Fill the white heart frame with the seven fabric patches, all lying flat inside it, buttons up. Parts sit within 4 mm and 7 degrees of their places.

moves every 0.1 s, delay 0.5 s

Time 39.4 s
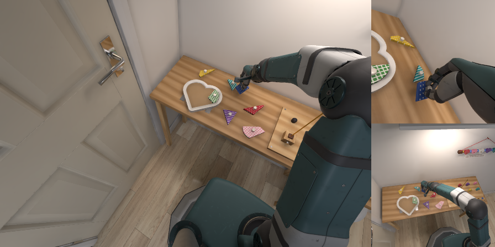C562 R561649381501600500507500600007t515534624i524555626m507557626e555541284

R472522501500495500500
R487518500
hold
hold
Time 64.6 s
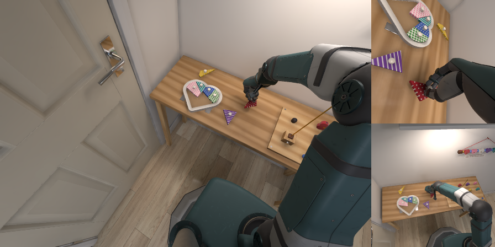C562 R572651364540590483455535582007t515534625i524556625m507557626e558539281

R499513499
hold
hold
hold
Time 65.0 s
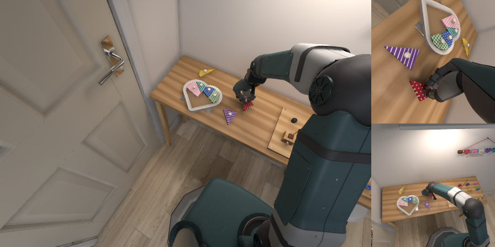C562 R569659366552585489436547560007t515534625i524556625m507557626e557544288

R500501500t501504499i500499500m500497499
Rt500502500i500499500m500499500
Rt500499500i500501500m500501500
Rt500497500i500504500m500504500
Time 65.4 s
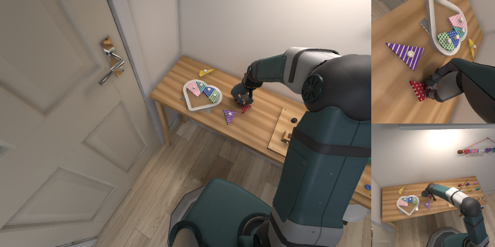C562 R569662366552585489435547560007t515534625i523556625m507557626e557546290

Rt500496500i500506500m500506500
R500499500t500491499i500511500m500511500
R501488500502505501500t500494499m500508500
R502479500505512503500t500497499m500504499
R503480500509524507500
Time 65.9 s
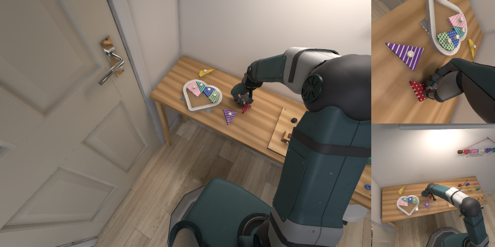C562 R569662366552585489435547560009t515532625i524556625m507558626e557546290

R505489500512533510500
R506496500514537513500
R506498499514537514500
R506499499515537516500
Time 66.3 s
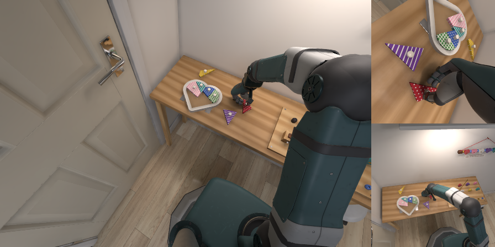C562 R569660365550586489438545564027t515525624i524567625m507568626e557544287

R507499498515535517500
R505503497513529515500t500501500
R504505498510522512500
R503504499506512507500
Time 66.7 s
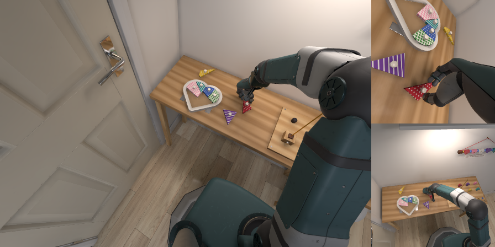C562 R570656365530594485469524592027t515525624i524568625m507568625e558540282

hold
hold
R500501500500500500500
hold
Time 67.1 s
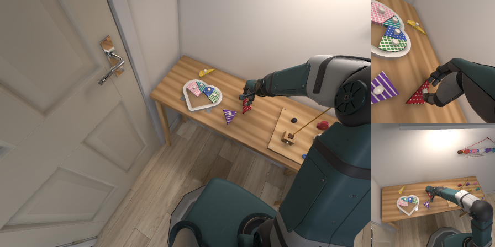C562 R571656365504600496511503599027t515526624i524568625m507568625e560538279

hold
R502505499t500504500i500495500m500496500
R504510499500501500500
R504513500t500504500i500495500m500496500
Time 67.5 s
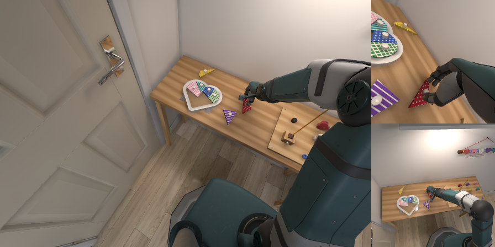C562 R571657365500600500517500598026t515526624i524568625m507568625e560538279

R502512500t500503500i500495500m500496500
R500508500t500503500i500495500m500496500
R500503500t500503500i500495500m500496500
Rt500504500i500495500m500496500
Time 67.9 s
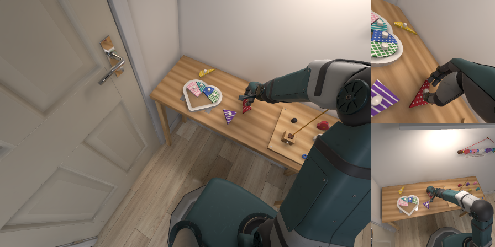C562 R572659365500600500518500598022t515528624i524565625m507566625e560539280

Rt500504500i500495500m500496500
Rt500499500i500494500m500495500
R500498500t500502499i500498499m499499499
R500486500t500505499
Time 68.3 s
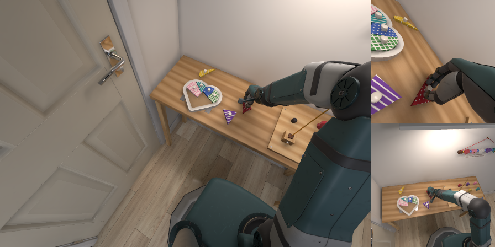C562 R572663365500600500518500598013t515532624i524559626m507561625e561541283

R497473500500499500500t501507499i499499499m500499499
R486465501500497500500m500498500
R473468504500494500500
R459479507500491500500
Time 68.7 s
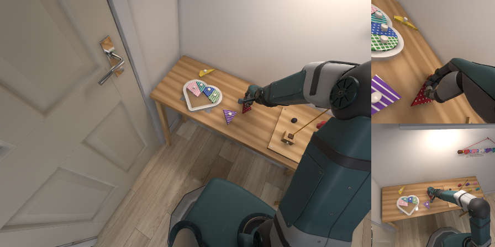C562 R572662365500600500518500598008t515532625i524554626m507557626e561540282

R449491508500489500500
R444499508500488500500
R443501508500488500500
R443500508500489501500
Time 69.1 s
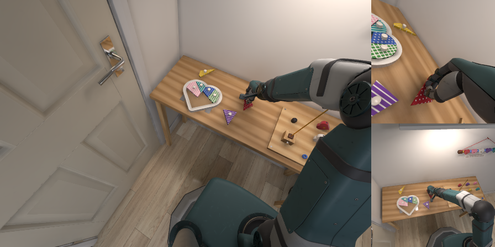C562 R569652365500600500516500599007t515535625i524555626m506558625e558535275

R442500508500489501500
R442500508500489501500
R442501508500489500500
R445503507500490501500
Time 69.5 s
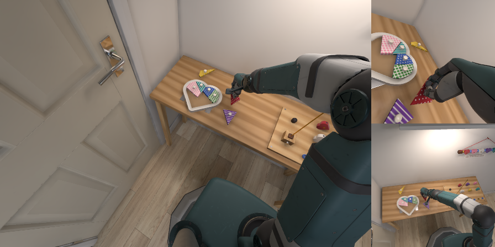C562 R549648369501600500500500600007t515535625i524555626m506558626e551536276

R449508506500491501500
R463517504500494501500
R478523503501496500500t499504499
R491517501
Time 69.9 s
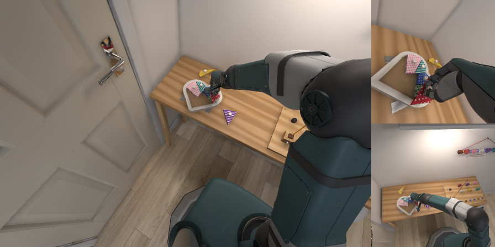C562 R526648372500600500484500599007t515535625i524555626m506558626e544538279

hold
R499500499
hold
hold
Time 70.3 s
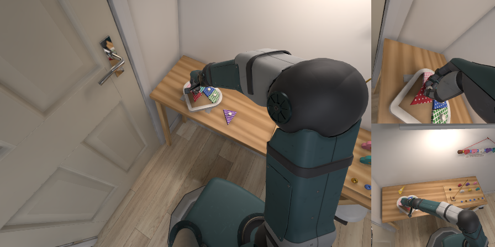C562 R509653375500600499474501596007t515535625i524555626m506558626e538543285

R499503499501500500500
R499507499501499500500
R499509499501499500500
R499508500
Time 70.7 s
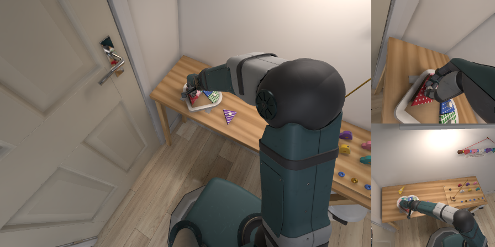C562 R507656375500600500473500596007t515534625i524555626m506558626e537544286

R499505502
R499502504
R498501505
R498500505
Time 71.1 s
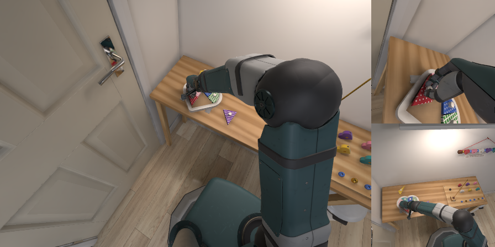C562 R507659375500600501472499596007t515534625i524555626m506558626e536545287

hold
hold
hold
R500499500t500502499i500499499m500498499
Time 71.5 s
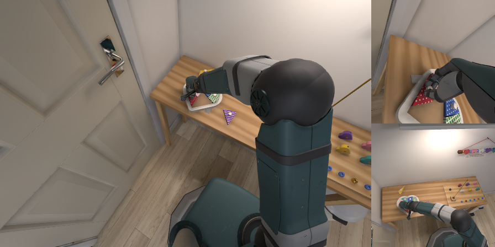C562 R506660376500600502472498596007t515534625i524555626m506558626e536546288

Rt500499500i500499500m500499500
Rt500498500i500502500m500502500
Rt500496500i500505500m500505500
Rt500491500i501513500m500511500
R501497499t500493500i500512500m500508500
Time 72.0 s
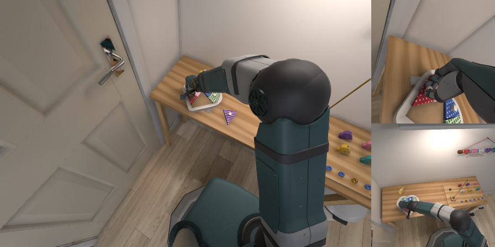C562 R506660377500600502472498596007t515534625i524555626m506558626e536546288

R505486497t501496500i500507500
R511475494500501500500
R525477485499504500500
R539487478498507500500
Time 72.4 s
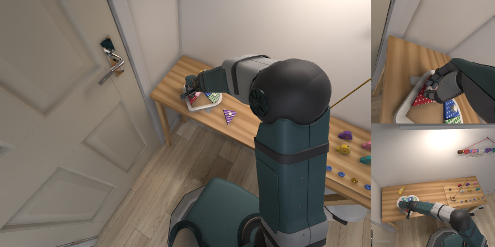C562 R506660377500600502472498596013t514531625i524558625m506561626e536546288

R547496474497508500500
R549499473497509499500t500501500
R550500472497509499500
R550500473498510500500
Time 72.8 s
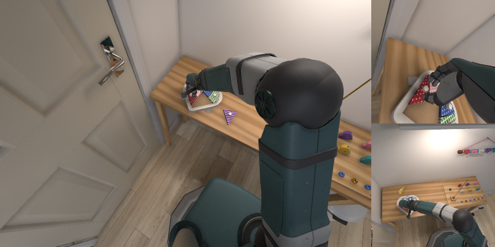C562 R509653375500600502473498596027t515525625i524567625m506568626e539541283

R550501473498511500500
R547504475497510500500
R537512481498508499500
R524519488499505499500
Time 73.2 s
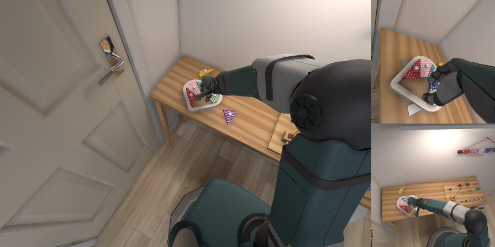C562 R527651364500600499485501599027t515526625i524567625m506568626e546535274

R513515494
hold
R502500500500500500500
hold
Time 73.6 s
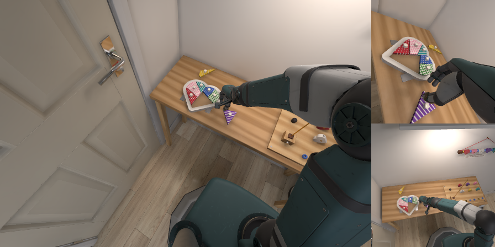C562 R546652353500600496499504600026t515526625i524567625m506568626e551532269

R500501501t500506500i500495500m500494500
R500507501
R500514501i500494500m500494500
R501514500t500505500i500494500m500494500
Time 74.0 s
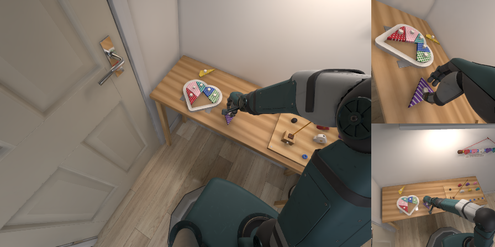C562 R550657351500600495502505600026t515526625i524567625m506568626e552533271

R501510500t500505500i500494500m500494500
Rt500505500i500494500m500494500
R500502500t500501500i500494500m500499500
Rt500504499i499498499m500498499
